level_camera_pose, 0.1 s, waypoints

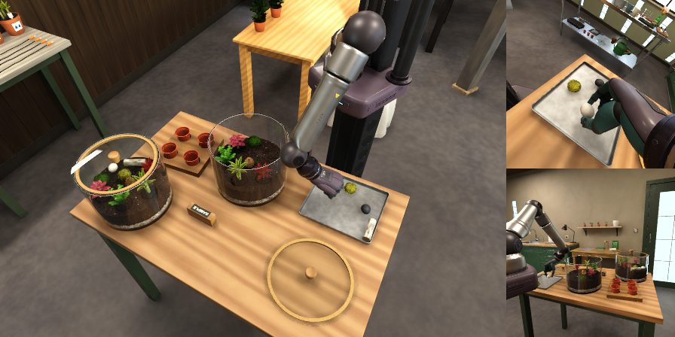R 214 870 664, 8 97 25, 95 0 -32, 17, tips 15 23 124, 15 66 125, 6 44 67, -10 41 59, -22 41 54. Base. Camera 930, -3 75 66, 100 4 0
R553717416508597525595500468017t500500500i500500500m500500500r500500500l500500500 B500500500

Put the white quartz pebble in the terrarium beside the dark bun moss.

R552702418511597524591500458002t501508499i501494499r500500501
